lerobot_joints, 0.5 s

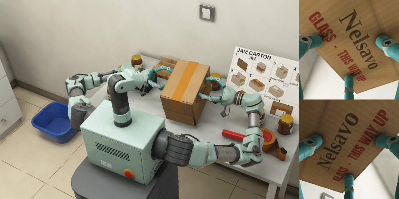R joints 49 36 -35 76 -70 89 66, 546 -119 197, -5 100 -1, -24 -1 97, 96, tips 0 -56 146, 48 28 146, -48 28 146. L joints 66 47 -75 89 -28 55 56, 537 77 196, 5 -100 0, 24 2 -97, 96, tips 0 56 146, 49 -28 146, -48 -28 146. Torso joints 304. Base. Camera -779 -628 1380, 64 40 -65, 48 -88 -7
{"right_j1.pos": 49.0, "right_j2.pos": 36.4, "right_j3.pos": -35.0, "right_j4.pos": 76.2, "right_j5.pos": -69.6, "right_j6.pos": 89.0, "right_j7.pos": 65.5, "right_grip.pos": 68, "right_thumb_x.pos": 0.0, "right_thumb_y.pos": -56.2, "right_thumb_z.pos": 146.5, "right_index_x.pos": 48.5, "right_index_y.pos": 28.0, "right_index_z.pos": 146.1, "right_middle_x.pos": -48.3, "right_middle_y.pos": 27.8, "right_middle_z.pos": 146.1, "left_j1.pos": 65.9, "left_j2.pos": 47.5, "left_j3.pos": -75.2, "left_j4.pos": 88.7, "left_j5.pos": -27.6, "left_j6.pos": 55.5, "left_j7.pos": 56.2, "left_grip.pos": 68, "left_thumb_x.pos": 0.0, "left_thumb_y.pos": 55.9, "left_thumb_z.pos": 146.3, "left_index_x.pos": 49.0, "left_index_y.pos": -28.0, "left_index_z.pos": 146.1, "left_middle_x.pos": -48.0, "left_middle_y.pos": -28.1, "left_middle_z.pos": 146.3, "t1.pos": 304.0, "forward.pos": 0.0, "left.pos": 0.0, "turn_left.pos": 0.0}

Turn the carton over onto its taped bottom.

{"right_j1.pos": 45.6, "right_j2.pos": 35.1, "right_j3.pos": -27.2, "right_j4.pos": 83.1, "right_j5.pos": -75.6, "right_j6.pos": 86.9, "right_j7.pos": 9.4, "right_grip.pos": 68, "right_thumb_x.pos": 0.0, "right_thumb_y.pos": -57.2, "right_thumb_z.pos": 146.8, "right_index_x.pos": 48.6, "right_index_y.pos": 28.5, "right_index_z.pos": 147.2, "right_middle_x.pos": -48.8, "right_middle_y.pos": 28.9, "right_middle_z.pos": 147.1, "left_j1.pos": 59.5, "left_j2.pos": 44.0, "left_j3.pos": -60.3, "left_j4.pos": 87.3, "left_j5.pos": -42.9, "left_j6.pos": 62.2, "left_j7.pos": 1.5, "left_grip.pos": 68, "left_thumb_x.pos": 0.0, "left_thumb_y.pos": 56.1, "left_thumb_z.pos": 146.3, "left_index_x.pos": 48.0, "left_index_y.pos": -28.6, "left_index_z.pos": 147.1, "left_middle_x.pos": -49.0, "left_middle_y.pos": -28.3, "left_middle_z.pos": 147.3, "t1.pos": 303.7, "forward.pos": 0.1, "left.pos": 0.0, "turn_left.pos": 0.0}
